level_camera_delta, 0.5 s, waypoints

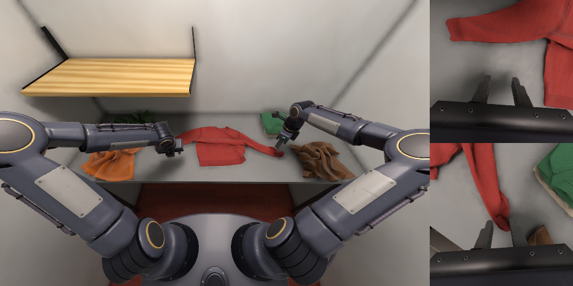R 331 584 449, -4 100 4, 65 0 76, 30. L -202 597 404, -5 95 31, 99 1 15, 38. Base. Head 0 52. Camera 1469, 0 79 61, 100 0 0

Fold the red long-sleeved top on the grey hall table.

R476500489509536504503 L599499464493518498503 B500500500 E501499
